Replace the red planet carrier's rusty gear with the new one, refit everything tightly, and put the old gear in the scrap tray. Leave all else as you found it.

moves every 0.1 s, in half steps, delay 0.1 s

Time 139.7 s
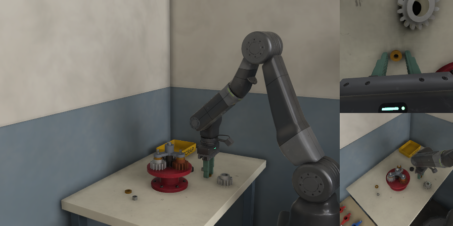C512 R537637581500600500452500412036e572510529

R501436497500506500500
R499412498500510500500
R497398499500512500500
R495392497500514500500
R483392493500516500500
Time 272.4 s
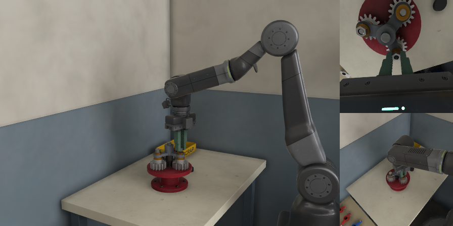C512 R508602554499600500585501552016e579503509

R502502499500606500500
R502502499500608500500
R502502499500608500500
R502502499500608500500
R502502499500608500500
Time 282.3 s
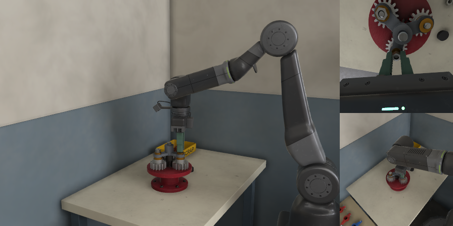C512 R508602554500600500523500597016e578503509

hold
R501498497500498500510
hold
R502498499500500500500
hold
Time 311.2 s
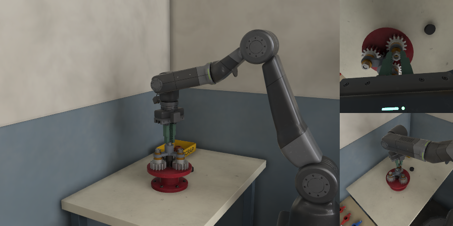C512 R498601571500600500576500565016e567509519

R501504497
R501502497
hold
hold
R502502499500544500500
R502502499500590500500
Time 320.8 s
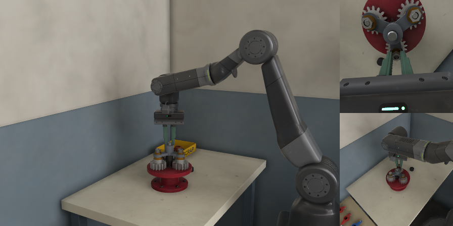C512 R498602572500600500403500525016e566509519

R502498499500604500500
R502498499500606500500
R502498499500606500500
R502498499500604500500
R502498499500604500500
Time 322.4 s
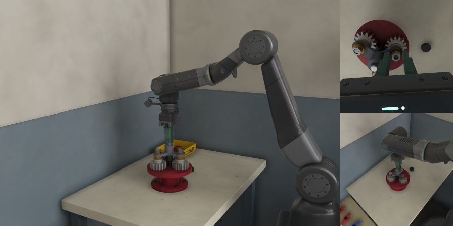C512 R498602572500600500529500596026e566509519

R502498499500422500500
R502500499500400500500
R502500499500396500500
R501498497500396500500
R501498497500396500500
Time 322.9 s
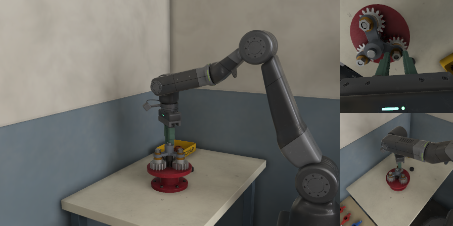C512 R498602572500600500444500583026e566509519

R502498499500394500500
R502498499500394500500
R502498499500396500500
R502500499500396500500
R502500499500396500500
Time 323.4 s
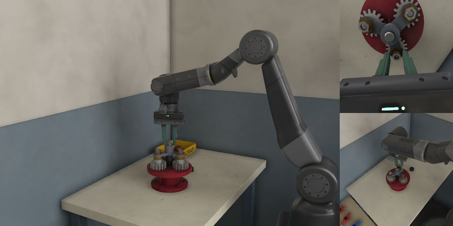C512 R498602572500600500400500497026e566509519

R501498497500396500500
R501498497500396500500
R502498499500394500500
R502498499500394500500
R502498499500396500500
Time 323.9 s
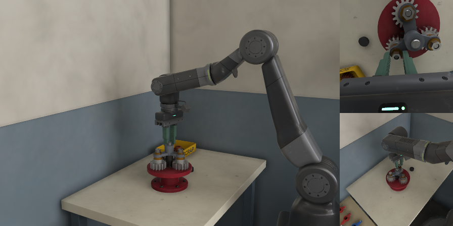C512 R498602572499600500458500409026e566509519

R502498499500396500500
R502498499500396500500
R501500497500396500500
R501500497502396499500
R500498500502394499500
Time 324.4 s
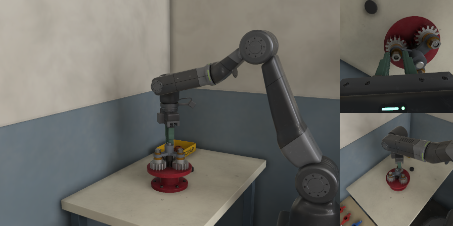C512 R498602572500600500545500411026e566509519

R502498499500394500500
R502500499500396500500
R502498499500396500500
R501498497500396500500
R501498497500398500500
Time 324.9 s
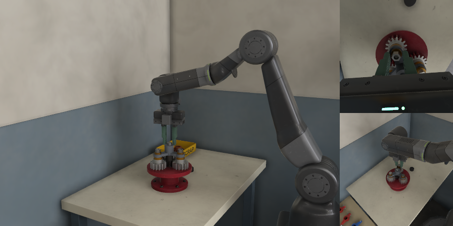C512 R498602572500600500600500491026e566509519

R502498499500432500500
R502498499500474500500
hold
R502500499500500500474
hold
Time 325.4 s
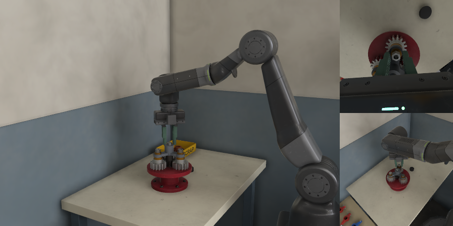C512 R498602572500600500598500522026e566509519

hold
hold
R502498499500504500500
R502498499500536500500
R502498499500578500500
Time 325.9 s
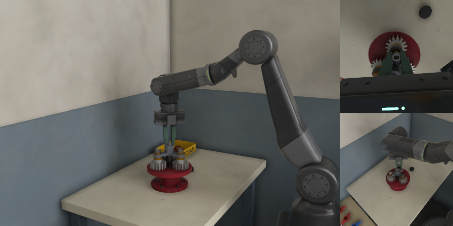C512 R498602572500600500599500510016e566509519

R502498499500600500500
R502498499502604499500
R502498499502604499500
R502498499500604500500
R502498499500606500500
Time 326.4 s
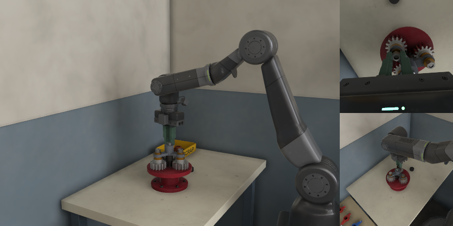C512 R498602572500600500564500423016e566509519

R502498499500606500500
R502498499500604500500
R502498499500604500500
R502498499500604500500
R502498499500604500500
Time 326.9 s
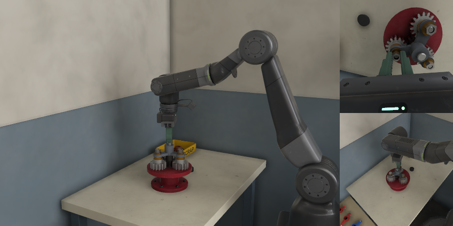C512 R498603572500600500469500405016e566509519

R502498499500606500500
R502498499500606500500
R502498499500604500500
R502498499500604500500
R502498499500604500500
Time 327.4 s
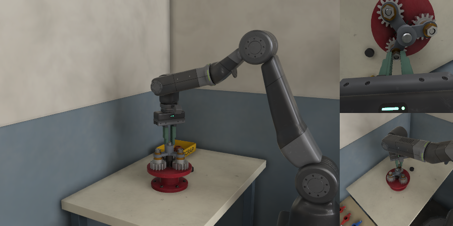C512 R498603572500600500401500485016e566509519

R502498499500604500500
R502498499500606500500
R502498499500606500500
R502498499500604500500
R502498499500604500500
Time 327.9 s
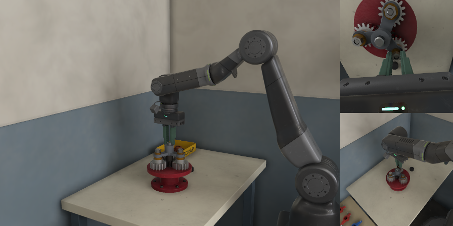C512 R498603572500600500435500576016e566509519

R502498499500604500500
R502498499500604500500
R502498499500606500500
R502498499500602500500
R502498499500568500500
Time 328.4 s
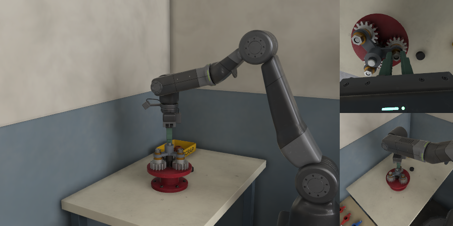C512 R498603572500600500518500598016e566509519

R502498499500526500500
R502498499500506500500
hold
R502498499500500500510
hold
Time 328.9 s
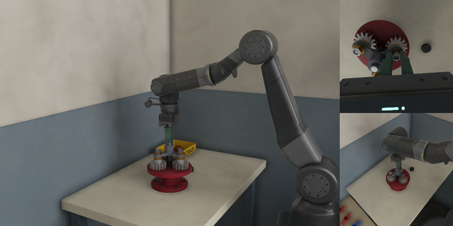C512 R498603572500600500530500595016e566509519

hold
hold
R501498497500496500500
R501498497500464500500
R502498499500422500500
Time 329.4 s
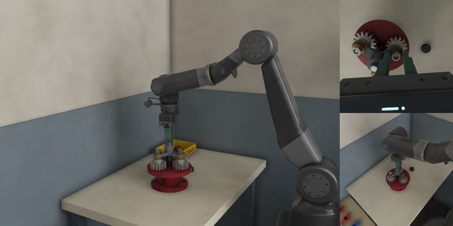C512 R498603572500600500519500598026e566509519

R502500499500400500500
R502500499500396500500
R501498497500396500500
R501498497500396500500
R502498499500394500500
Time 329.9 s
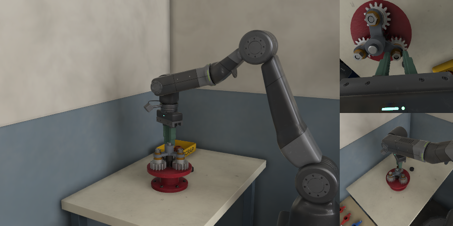C512 R498603571500600500429500570026e566509519

R502498499500394500500
R502498499500396500500
R502500499500396500500
R502500499500396500500
R501498497500396500500
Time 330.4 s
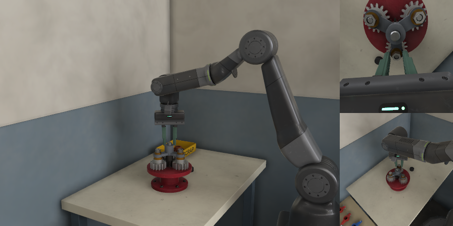C512 R498603572500600500403500477026e566509519

R501498497500396500500
R502498499500394500500
R502498499500394500500
R502498499500396500500
R502500499500396500500
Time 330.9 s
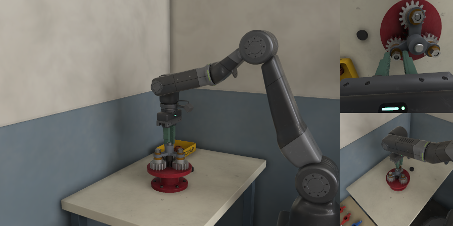C512 R498603572500600500468500405026e566509519

R502500499500396500500
R501498497500396500500
R501498497500396500500
R500498500502394499500
R500498500502394499500
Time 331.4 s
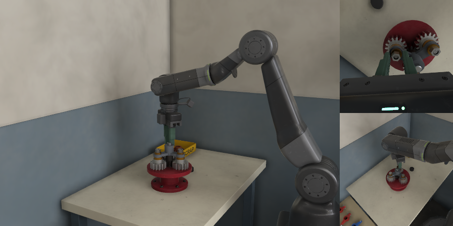C512 R498603572500600500563500422026e566509519

R501498497500396500500
R502500499500396500500
R502500499500396500500
R502498499500398500500
R502498499500432500500
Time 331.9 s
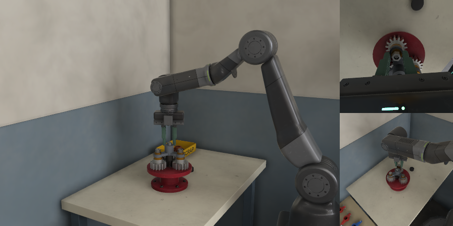C512 R498603572500600500599500510026e566509519

R502498499500474500500
hold
R501498497500500500474
hold
hold
hold
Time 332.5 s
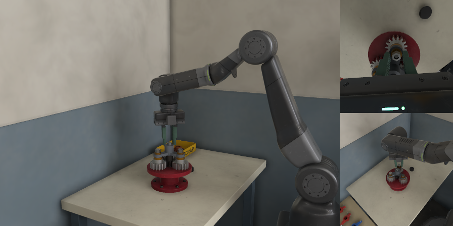C512 R498603572500600500598500522017e566509519

hold
hold
R502500499501502502500
R502500499501536502500
R502500499500580500500
R502500499500600500500
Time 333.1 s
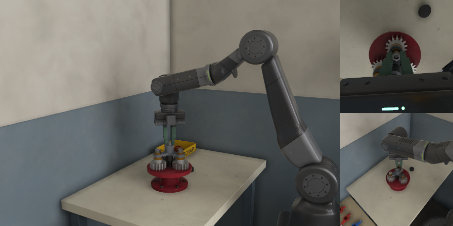C512 R498603572500600500600500492016e566509519

R502500499500604500500
R502500499500604500500
R502500499500604500500
R502500499501604502500
R502500499501604502500
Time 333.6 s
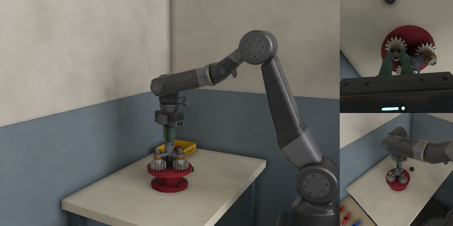C512 R498603572500600500556500417016e566509519

R502500499500606500500
R502500499500606500500
R502500499500604500500
R502500499500604500500
R502500499500604500500
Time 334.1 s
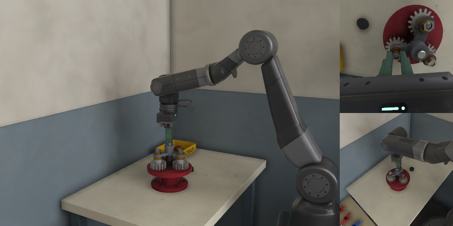C512 R498603572500600500460500409016e566509519

R502500499500606500500
R502500499501606502500
R502500499501604502500
R501500497500604500500
R501500497500604500500
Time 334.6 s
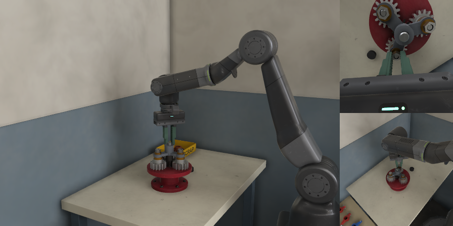C512 R498603572500600500401500485016e566509519

R501500497500604500500
R501500497500606500500
R501500497500606500500
R502500499501604502500
R502500499501604502500
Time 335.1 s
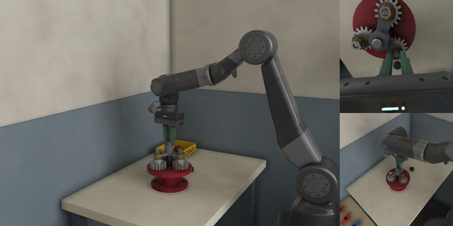C512 R498603572500600500435500576016e566509519

R502500499500604500500
R501500497500604500500
R501500497500602500500
R502500499500570500500
hold
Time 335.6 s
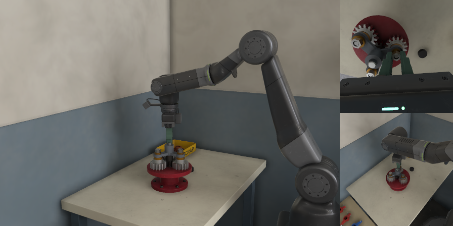C512 R498603572500600500525500597016e566509519

R502498499500504500500
hold
R502498499500500500510
hold
hold
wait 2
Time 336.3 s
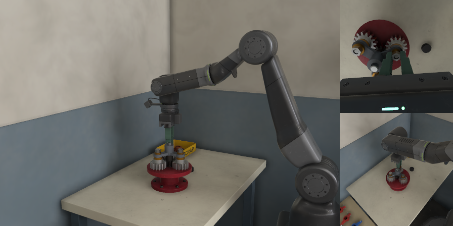C512 R498603572500600500530500595026e566509519

R501500497
R501500497500498500500
R502498499500466500500
R502498499500426500500
R502498499500406500500
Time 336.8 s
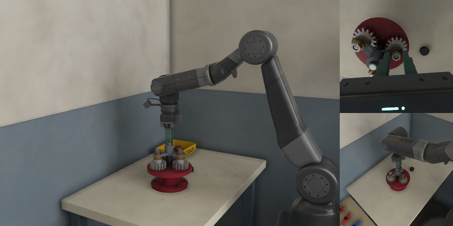C512 R498603572500600500502500600026e566509519

R501500497500402500500
R501500497501402502500
R502498499501400502500
R502498499500400500500
R500498500500402500500
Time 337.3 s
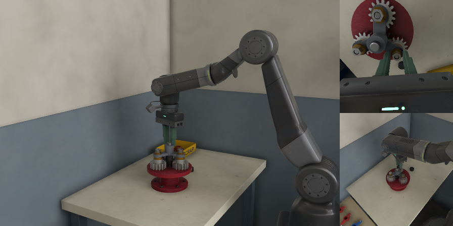C512 R498603572500600500415500552026e566509519

R500498500500402500500
R502498499500402500500
R503498497500400500500
R501500497500400500500
R502500499500402500500
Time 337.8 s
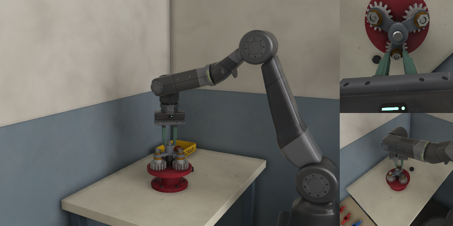C512 R498603571500600500405500469026e566509519

R502498499502402499500
R502498499502400499500
R501498497500400500500
R502498499500402500500
R502498499500402500500
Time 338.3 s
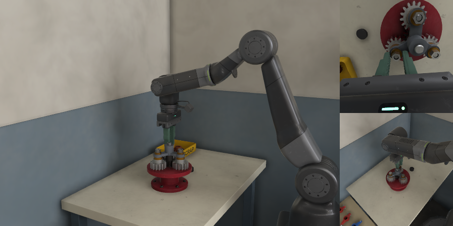C512 R498603572500600500470500405026e566509519

R502500499500402500500
R502500499500402500500
R502498499500400500500
R501498497500404500500
R501498497500436500500
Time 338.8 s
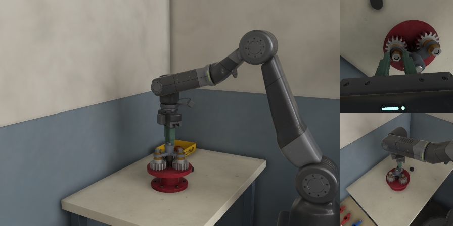C512 R498603572500600500564500423026e566509519

R502498499500474500500
hold
R502500499500502500474
hold
hold
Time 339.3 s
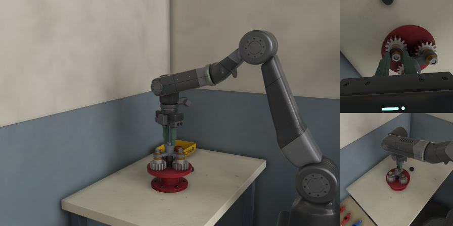C512 R498603572500600500568500426026e566509519

hold
hold
R501498497
R501498497500502500500
R501498497500534500500
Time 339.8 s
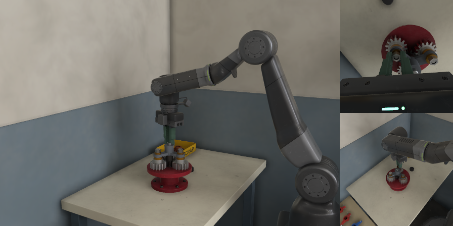C512 R498603572500600500567500426016e566509519

R501498497500574500500
R501498497500594500500
R501498497500598500500
R501498497500598500500
R500498500500598500500
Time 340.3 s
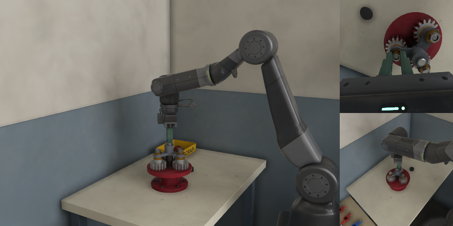C512 R498603572500600500489500401016e566509519

R500498500500598500500
R500498500500598500500
R500498500500600500500
R502498499500600500500
R502498499500598500500
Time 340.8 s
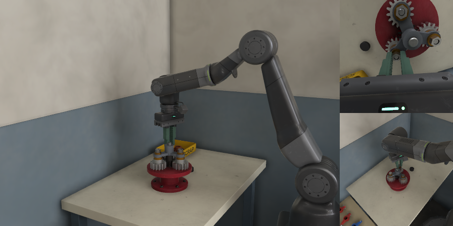C512 R498603571500600500413500451016e566509519

R502498499500598500500
R502498499500598500500
R502498499500598500500
R502498499500600500500
R502498499500600500500
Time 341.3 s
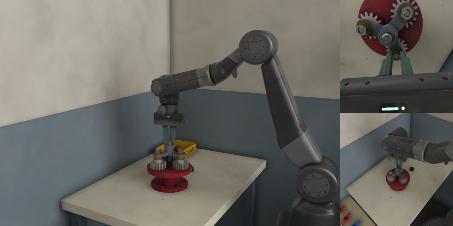C512 R498603571500600500409500542016e566509519

R502498499500598500500
R502498499500596500500
R502498499500580500500
R504498499500560500500
R504498499500548500500
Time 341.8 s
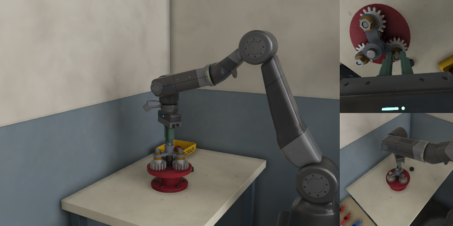C512 R497603572500600500467500594016e566509519

R504498499500546500500
R504498499500546500500
R504498499500546500500
R504498499500546500500
R504498499500544500500
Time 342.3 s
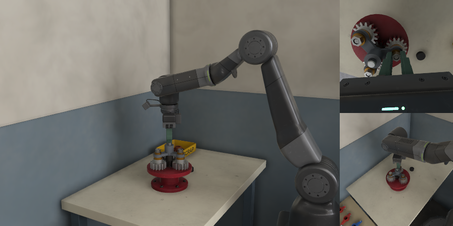C512 R498603572500600500509500600016e566509519

R504498499500532500500
hold
hold
R502498499500502500511
hold
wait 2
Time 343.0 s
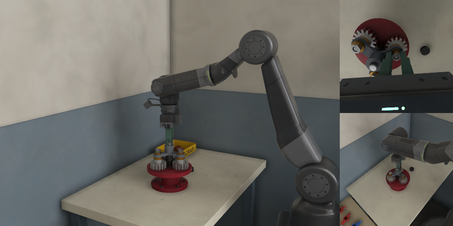C512 R498603572500600500522500598017e566509519

hold
R501498497500502500500
hold
hold
hold
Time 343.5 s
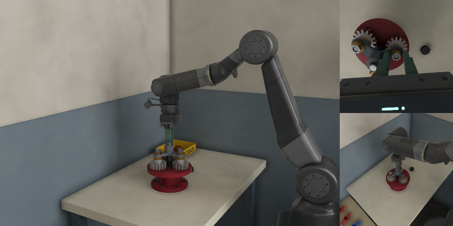C512 R498603571500600500523500597028e566509519

R502486499500498500500
R503472501500492500500
R506464505500466500500
R512464513500436500519
R528468529500418500500
R543476543500410500500
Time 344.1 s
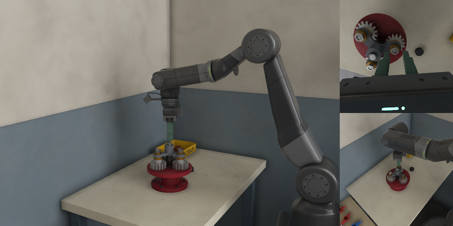C512 R500595574500600500489500599030e569508519

R548488552500406500500
R548500552500406500500
R543512545500406500500
R536520537502406499500
R530530530502408499500
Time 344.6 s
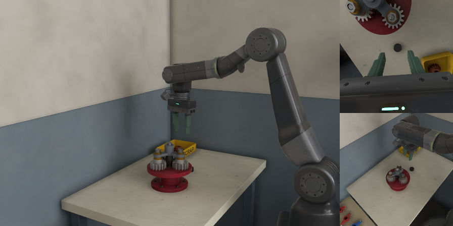C512 R512595588499600500415500553047e573508524

R525540528500408500500
R522550523500406500500
R517560516502406499500
R512570511502406499500
R509578508500408500500
